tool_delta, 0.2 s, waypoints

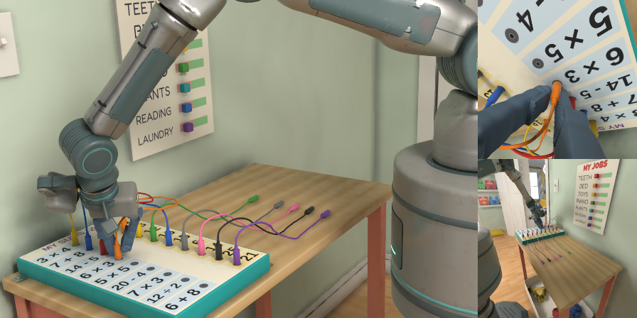R -257 478 1077, -1 89 45, -100 0 -2, 11. Base. Camera 535, -2 29 96, 100 5 0

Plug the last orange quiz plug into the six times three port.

R501500504501500501515 B500500500
